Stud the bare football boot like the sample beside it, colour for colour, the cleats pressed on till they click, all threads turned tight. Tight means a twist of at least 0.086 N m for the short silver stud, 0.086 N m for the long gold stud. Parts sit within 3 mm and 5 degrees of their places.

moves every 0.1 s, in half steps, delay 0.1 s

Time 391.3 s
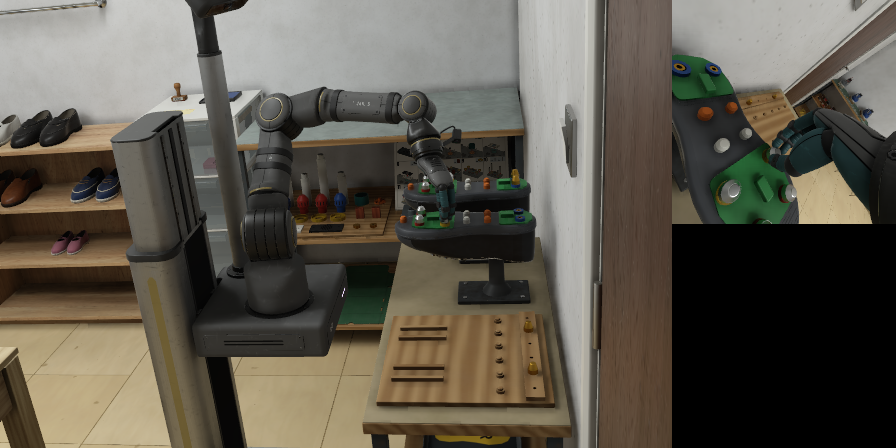C523 R537650610500600499510499400008t513528604i520548605m505549606e460609667

hold
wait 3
R500498500
hold
hold
R502498501m500494497
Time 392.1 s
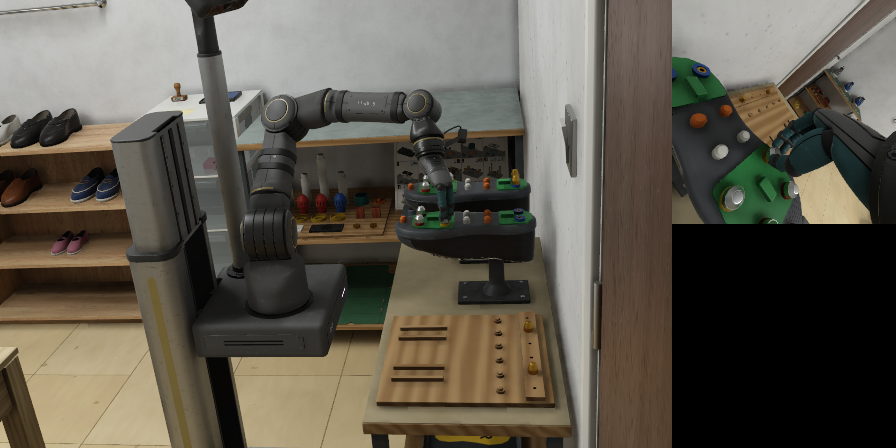C523 R537650611500600500507500400008t513528604i520548605m506550606e460609667

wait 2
Rt501506499i500497499m499495498
Rt501507498m499494498
hold
Rt500507498i499496499m500493497
R501500498
Rt500504499i499498499m500494497
Rt500501499i500499499m500498499
R501500498500492500500t500499500i500501500m500501500
R501500498500454500500t500499500i500502500m500502500
R501500498500410500500t500498500i500503500m500503500e420458462
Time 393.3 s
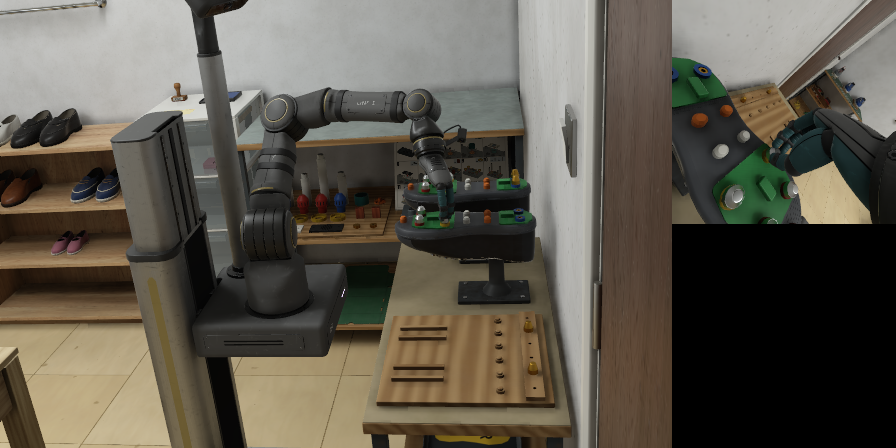C523 R537649611500600500509500400007t513529603i520548604m505550606e460609667

R499502497500380500500t500497500i500503500m500503500
R499504497500370500500t500496500i501505500m500505500
R501506498500368500500t500496501i500505501m500505500
R501506498499366502500t500497501i500504501m500503500e451460385
R501506498499366502500t500497501i500503501
